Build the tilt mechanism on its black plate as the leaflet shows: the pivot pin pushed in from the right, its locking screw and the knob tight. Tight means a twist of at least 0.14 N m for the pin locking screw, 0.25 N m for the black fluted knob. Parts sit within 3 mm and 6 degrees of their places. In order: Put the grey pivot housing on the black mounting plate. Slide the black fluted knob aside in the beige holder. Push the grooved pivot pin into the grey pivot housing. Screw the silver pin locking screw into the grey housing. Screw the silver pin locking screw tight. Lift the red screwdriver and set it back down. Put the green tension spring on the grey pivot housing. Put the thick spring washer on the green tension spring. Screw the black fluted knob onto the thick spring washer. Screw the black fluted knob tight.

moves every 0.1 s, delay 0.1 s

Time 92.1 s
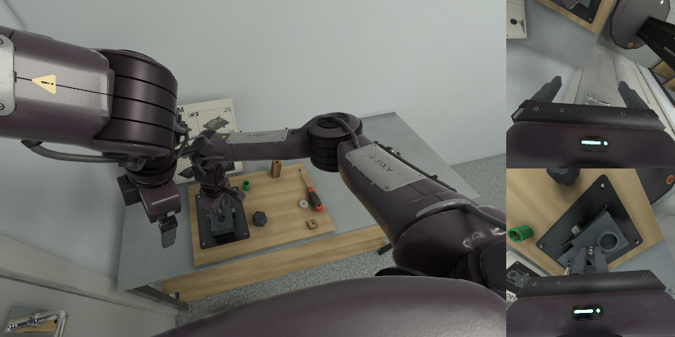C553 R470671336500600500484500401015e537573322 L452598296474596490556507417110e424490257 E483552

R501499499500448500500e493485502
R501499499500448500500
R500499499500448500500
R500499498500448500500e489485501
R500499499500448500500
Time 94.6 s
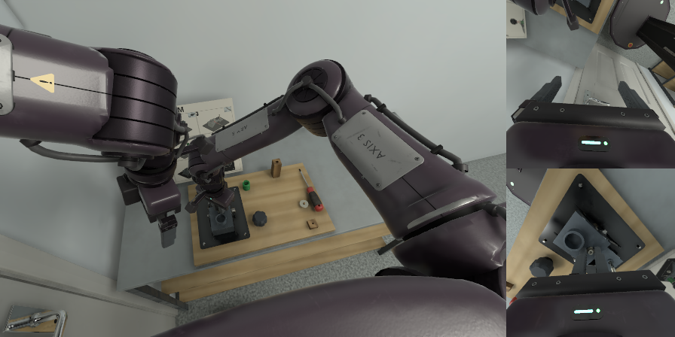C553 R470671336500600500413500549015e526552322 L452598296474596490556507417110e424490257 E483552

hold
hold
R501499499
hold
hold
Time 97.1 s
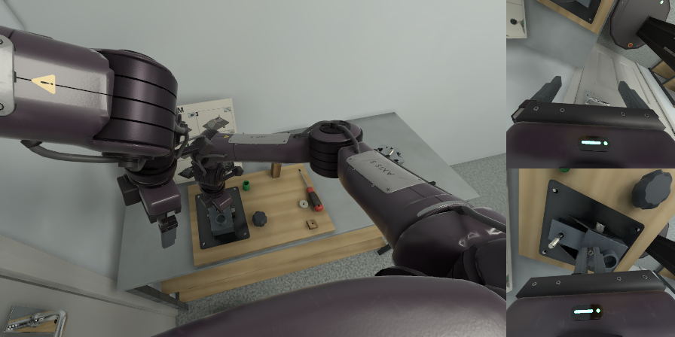C553 R470671336500600500550500413009e538578321 L452599296473596490556507417110e424490257 E483552

R500499499500555500500e498500500
R500499499500555500500e498501499
R500499499500555500500e498504498
R500499499500555500500e498500500
R501499499500555500500e499500500
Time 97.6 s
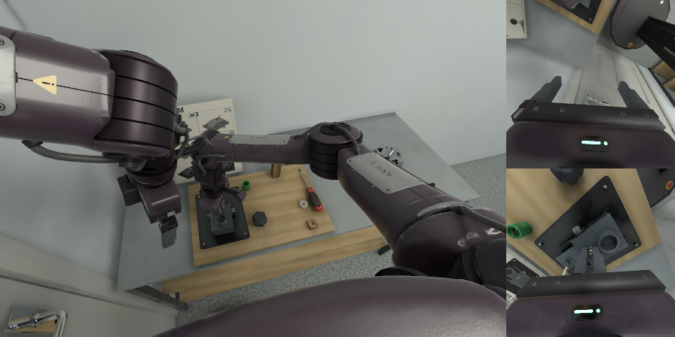C553 R470671336500600500451500413010e538578321 L452599296473596490556506417110e424490257 E483552

R501499499500553500500e498499500
R501500499500547500500
R501500499500529500500
hold
R500500499500502500500
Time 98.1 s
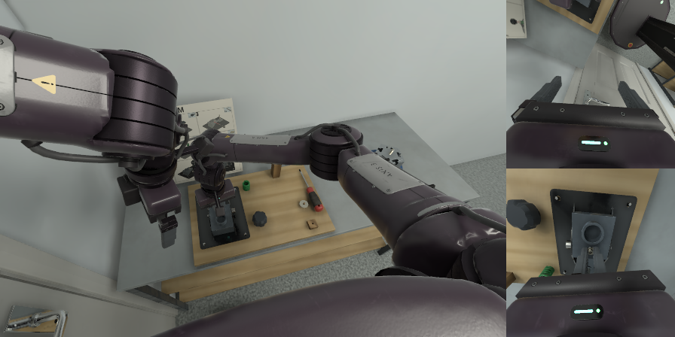C553 R470671336500600500408500461009e539580320 L452599296474596490556507417110e424490257 E483552

hold
R501500499501500500510
R501500499501500500507
R501499499500500500500
hold
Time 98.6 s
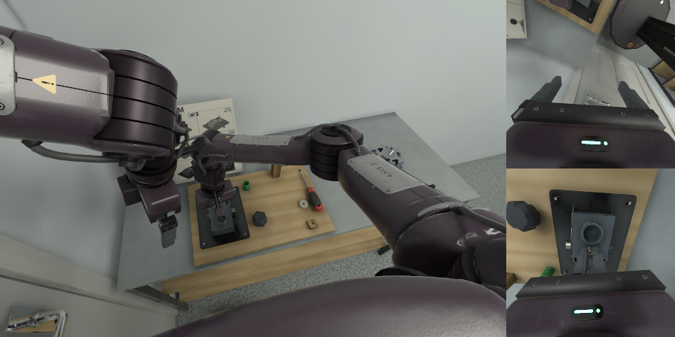C553 R470671336500600500408500462015e539580320 L452599296474596490556506417110e424490257 E483552

hold
hold
R500497499
R501485499500499500500e499486505
R503471499500496500530e501472510
R510468501500487500500e507464512
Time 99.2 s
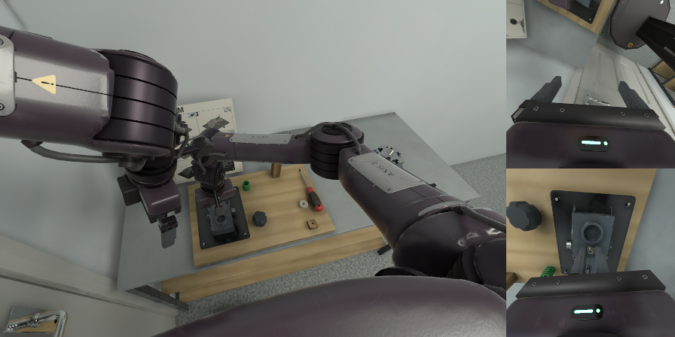C553 R470667336500600500408500461016e540574322 L452599296474596490556507417110e424490257 E483552

R519473502499477499500e510461511
R527481503498468498500e514467508
R532489504497461498500e517477505
R534496504498459498500e517476503
R534498505499459497500e512475502
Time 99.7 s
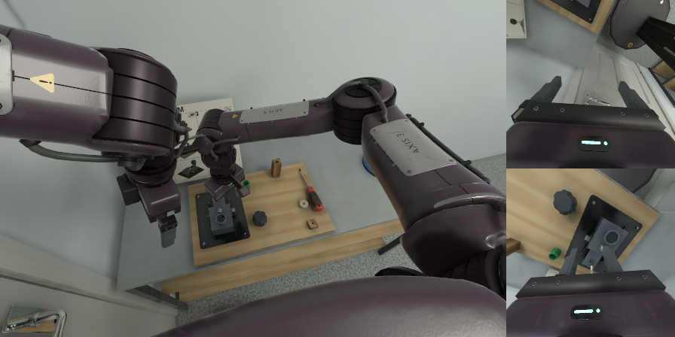C553 R483656338503600498443500418046e549556327 L452598296474596490556506417110e424490257 E483552

R533498505499459497500e513481501
R533498505499458497500e516486500
R533499506500458497500e517491499
R534499506501458497500e519490498
R533498505501459497500
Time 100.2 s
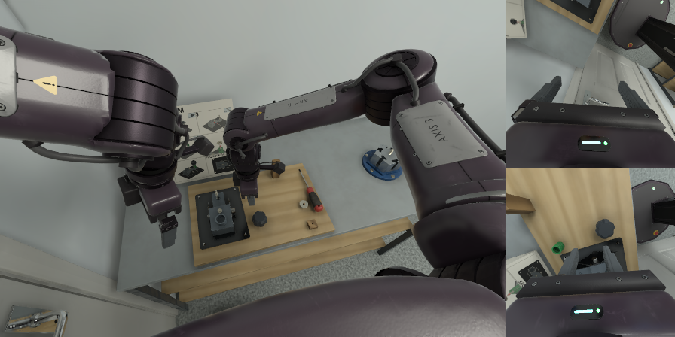C553 R501656341508600502518500402046e559548326 L452598296473596490556506417110e424490257 E483552

R532498506501459497500e525491496
R532499506501458498500e528498495
R532499506502458498500e536503492
R533499506504459498500e538503489
R533500507505459497500e538501486
